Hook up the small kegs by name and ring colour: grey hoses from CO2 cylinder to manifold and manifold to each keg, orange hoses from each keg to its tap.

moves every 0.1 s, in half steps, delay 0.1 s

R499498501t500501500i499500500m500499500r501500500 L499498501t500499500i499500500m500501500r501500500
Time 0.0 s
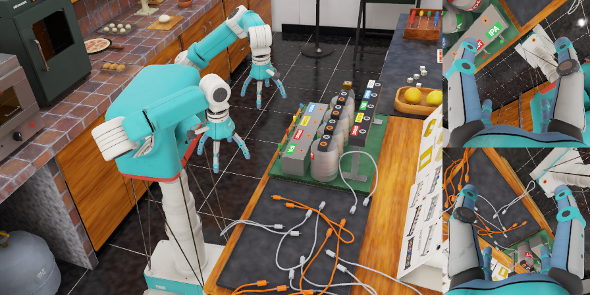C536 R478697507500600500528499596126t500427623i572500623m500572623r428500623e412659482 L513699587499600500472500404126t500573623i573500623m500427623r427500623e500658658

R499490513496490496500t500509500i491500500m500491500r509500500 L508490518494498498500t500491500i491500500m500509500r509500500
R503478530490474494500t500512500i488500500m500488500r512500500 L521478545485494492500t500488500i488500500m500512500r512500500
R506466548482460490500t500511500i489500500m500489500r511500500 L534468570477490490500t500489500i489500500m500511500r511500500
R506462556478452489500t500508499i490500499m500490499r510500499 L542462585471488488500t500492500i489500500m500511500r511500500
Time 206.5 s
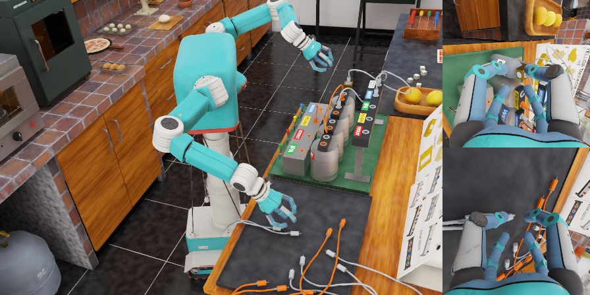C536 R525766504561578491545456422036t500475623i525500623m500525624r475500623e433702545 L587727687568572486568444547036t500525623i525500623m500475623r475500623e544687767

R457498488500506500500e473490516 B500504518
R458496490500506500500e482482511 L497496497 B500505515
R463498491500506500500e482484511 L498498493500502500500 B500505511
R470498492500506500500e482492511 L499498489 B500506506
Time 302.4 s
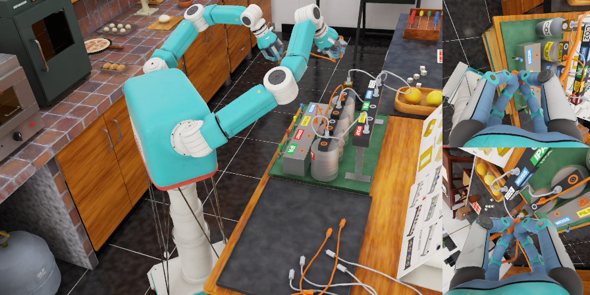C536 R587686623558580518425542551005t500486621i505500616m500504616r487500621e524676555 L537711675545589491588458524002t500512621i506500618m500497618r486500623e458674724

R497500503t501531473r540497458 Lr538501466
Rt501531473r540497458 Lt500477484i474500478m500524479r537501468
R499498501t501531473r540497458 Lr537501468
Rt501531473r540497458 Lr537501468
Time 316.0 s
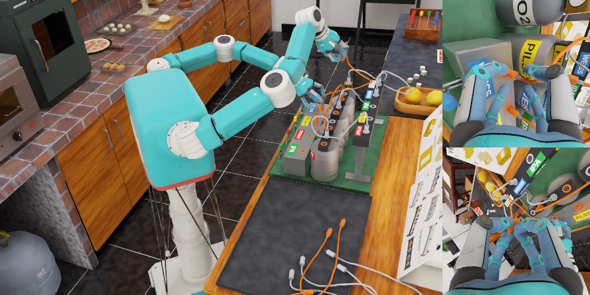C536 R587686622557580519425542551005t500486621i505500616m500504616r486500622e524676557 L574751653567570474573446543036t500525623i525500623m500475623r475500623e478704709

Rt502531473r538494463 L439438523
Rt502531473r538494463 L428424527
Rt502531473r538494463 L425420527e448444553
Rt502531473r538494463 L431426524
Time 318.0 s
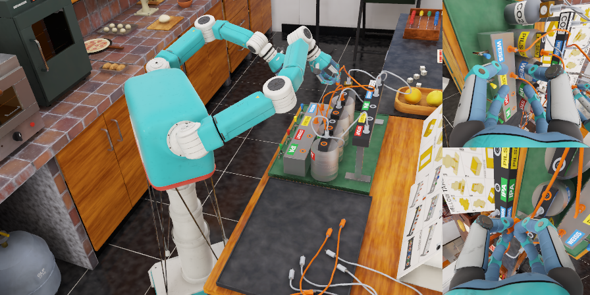C536 R583714620560578482469543585005t500486621i505500616m500504616r486500622e526688564 L550727662567570474573447543036t500525623i525500623m500475623r475500623e461688726

R502576494501514499500t502531473r538494464
R505558494t500532473i469500468m500470469r541500456
R503538497
R501516499
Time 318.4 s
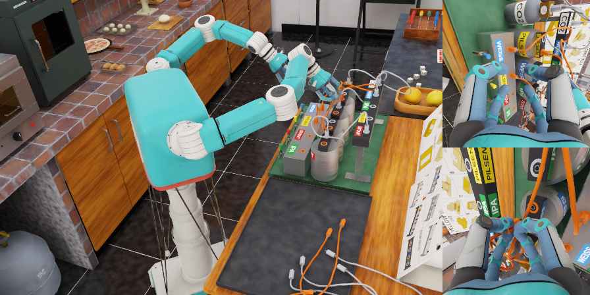C536 R584728619559577477479543588005t500486621i505500616m500504616r487500622e527695564 L550727662567570474573447543036t500525623i525500623m500475623r475500623e461688726

hold
hold
R491506492500500503500
R485514487499500504500
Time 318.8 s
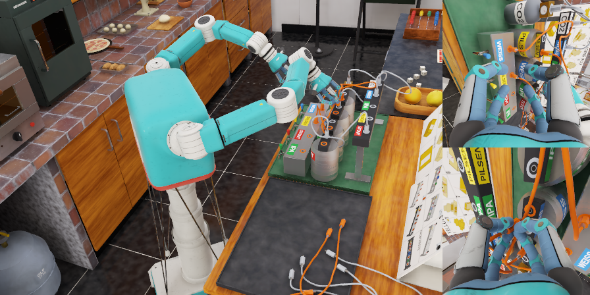C536 R584731619559578477478543588005t500486621i505500616m500504616r487500621e528696563 L550727662567570474573446543036t500525623i525500623m500475623r475500623e461688726

R488514489
R494512495
R497510497
R499508499
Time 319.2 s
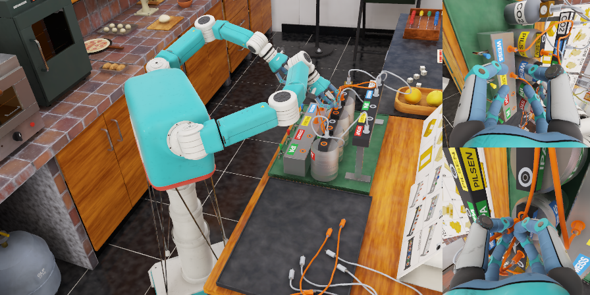C536 R582735617557578476478543588005t500486621i505500616m500504616r487500621e529698561 L550727662567570474573447543036t500525623i525500623m500475623r475500623e461688726

R499508499
R497508500
R497510500
R499514499
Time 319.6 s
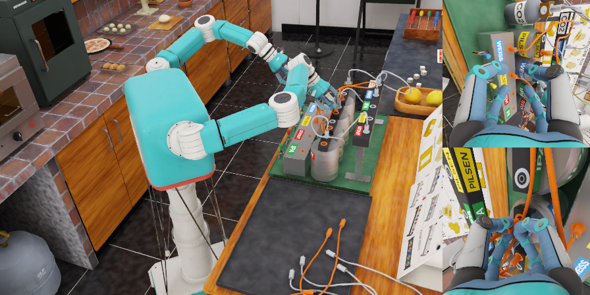C536 R582736617558578476478543588005t500486621i505500616m500504616r487500621e529699561 L550727662567570474573446543036t500525623i525500623m500475623r475500623e461688726

R499512499500500503500
hold
hold
R500516497
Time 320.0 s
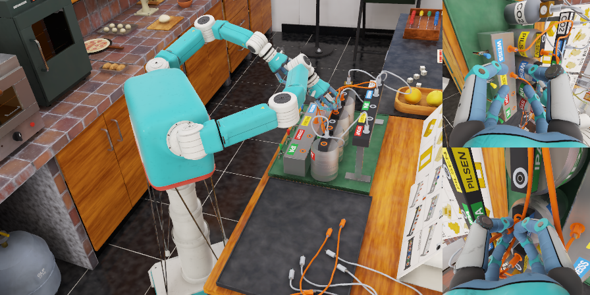C536 R582737617558578476478543588005t500486621i505500616m500504616r487500621e529699561 L550727662567570474573446543036t500525623i525500623m500475623r475500623e461688726

R500522497
R500524497
R501530496
R503534497
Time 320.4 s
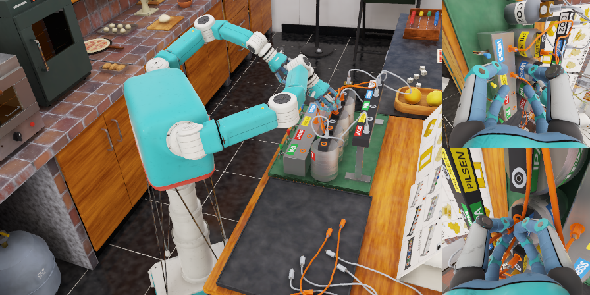C536 R582737617558578477478543588005t500486621i505500616m500504616r487500621e529700561 L549727662567570474573446543036t500525623i525500623m500475623r475500623e461688726

R504536496
R504536496
R504530496
R500514497
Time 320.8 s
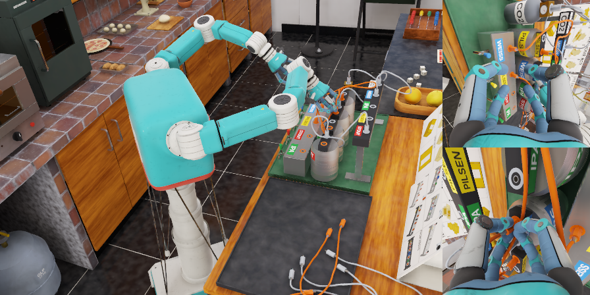C536 R582739617559577476479543588005t500486621i505500616m500504616r487500621e529701561 L549727662567570474573446543036t500525623i525500623m500475623r475500623e461688726

R500502497
R499494499
R499490499
R499490499
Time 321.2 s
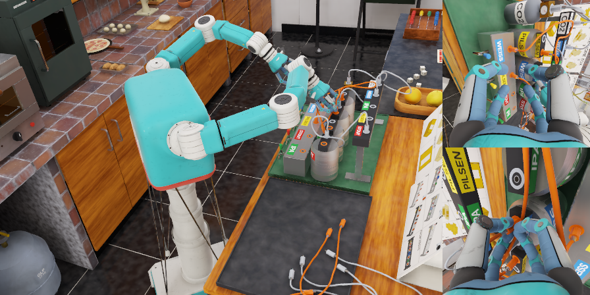C536 R582738617557579476478543588005t500486621i505500616m500504616r487500621e529700561 L550727662567570474573447543036t500525623i525500623m500475623r475500623e461688726

hold
hold
Rt500529477i472500472m500473473r539500462
R497490500t500516490i487500490m500488491r524500483
Rt500497500i510500504m500511505r499500499
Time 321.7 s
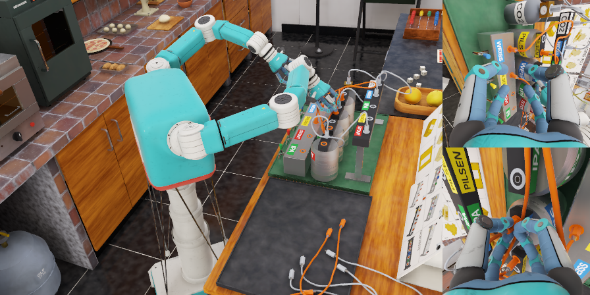C536 R582738617556579476477542588005t500485621i505500617m500504616r487500621e529700561 L550727662567570474573447543036t500525623i525500623m500475623r475500623e461688726

Rt500490502i519500507m500521507r489500502
Rt500490502i519500506m500523507r487500502
Rt500491501i513500504m500522505r487500502
Rt500497500i508500502m500517503r494500500
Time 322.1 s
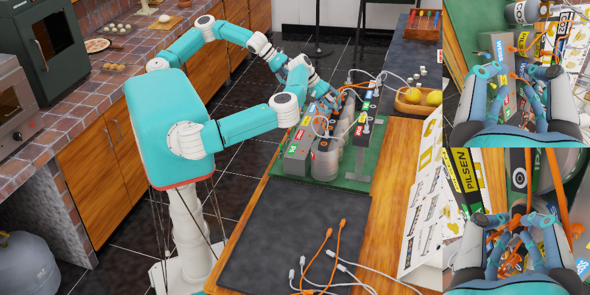C536 R582737617557579476478542588030t500476623i519500622m500520622r477500623e529699561 L550727662567570474573446543036t500525623i525500623m500475623r475500623e461688726

Ri508500502m500514503r499500500
R499500499t500502500i504500501m500509502r502500500
Ri501500500m500504501
R499496499i501500500m500501500
R499494499m500498500
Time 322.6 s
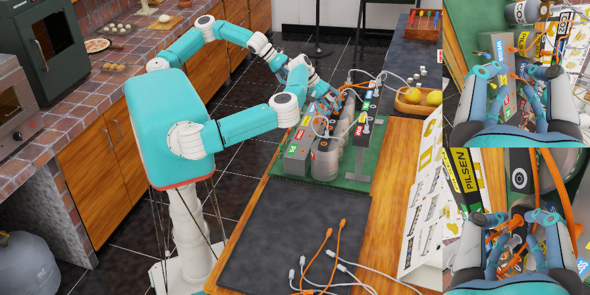C536 R582737617557579476478543588045t500475623i525500623m500533625r475500623e529699561 L550727662567570474573447543036t500525623i525500623m500475623r475500623e461688726

R492484503i499500500m500497500
R481468507i499500500m500496499
R468446512m500496499
R458424517m500496499
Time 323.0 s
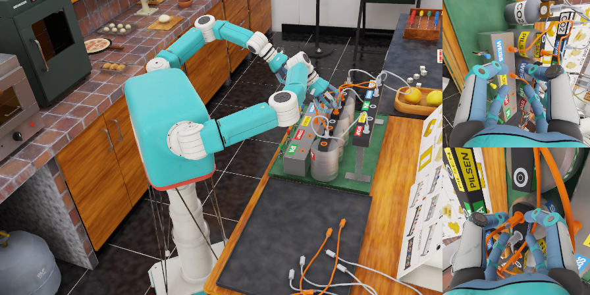C536 R580732618557579476477543588041t500475623i525500623m500529624r475500623e528696562 L550727662567570474573447543036t500525623i525500623m500475623r475500623e461688726

R452408518m500496500
R447400520m500497500e476428518
R453412499507502498500e482428490
R466434460518506497500e503456436
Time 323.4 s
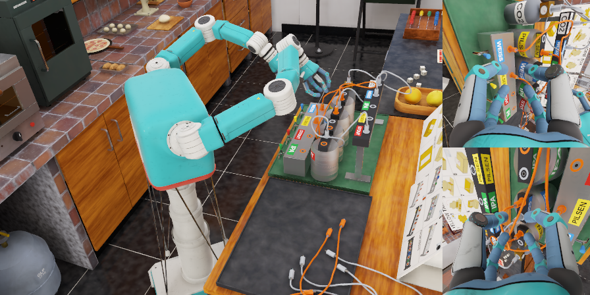C536 R571715622557579477477542588037t500475623i524500623m500526624r475500623e525686565 L550727662567570474573447543036t500525623i525500623m500475623r475500623e461688726

R484466422531508498500
R499494395538510499500
R505514386543510500500
R506518388541512502500
